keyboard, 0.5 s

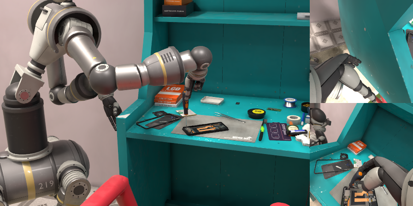R 97 529 1541, -22 97 6, 15 -3 99, 14, tips 13 25 104, 21 53 106, 6 50 105, -9 37 47, -18 35 43. L -156 679 1697, 25 41 -88, -31 -83 -47, 81, tips 13 10 103, 18 -89 104, 3 -89 105, -11 -90 102, -24 -88 86. Camera 1407, -1 34 94, 100 3 0

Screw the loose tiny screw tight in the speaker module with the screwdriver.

R> d4 f1 w3 k1 q7 j1 x14
